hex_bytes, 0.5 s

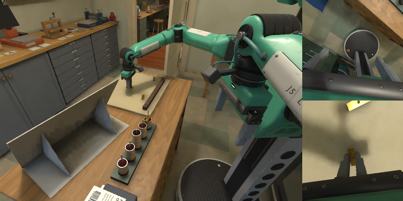R -122 563 893, 0 100 -1, -33 0 -95, 13. L 203 284 295, 0 100 0, -7 0 100, 110. Base. Camera 614, 2 60 80, 100 -3 0

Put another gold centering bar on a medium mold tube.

B41A5D64380C7F7C66FFF7FC8007FF800800800000800800800
